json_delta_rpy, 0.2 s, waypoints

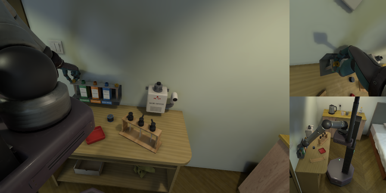R 519 365 203, 6 -2 -100, 95 -30 6, 15, tips 13 31 124, 24 59 125, 8 64 125, -10 43 56, -22 42 51. Base. Camera -127 -327 676, 79 25 -55, 35 -93 8

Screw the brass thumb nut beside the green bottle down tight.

{"arm": {"position": {"x": 0.0, "y": -3.0, "z": -0.1}, "rotation": {"roll": -0.2, "pitch": 0.0, "yaw": -0.5}, "grip": 0.02, "thumb": {"thumb_x": 1.5, "thumb_y": 4.0, "thumb_z": -1.0}, "index": {"index_x": -0.5, "index_y": -1.5, "index_z": -0.5}, "middle": {"middle_x": -0.6, "middle_y": -2.0, "middle_z": -1.0}, "ring": {"ring_x": -0.3, "ring_y": -0.5, "ring_z": 0.1}, "little": {"little_x": 0.6, "little_y": -0.4, "little_z": 0.9}}, "base": {"forward": 0.0, "left": 0.1, "turn_left": 0.0}}
